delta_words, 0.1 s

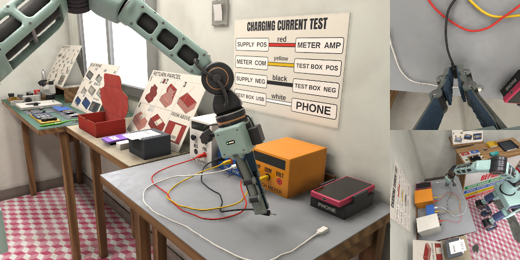R 137 341 678, 32 94 -14, 40 0 92, 10. Base. Camera 1152, 0 25 97, 100 1 0

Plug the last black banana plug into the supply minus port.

R left 23 up 19 away 42 tipnear 1 ccw 4 close 4
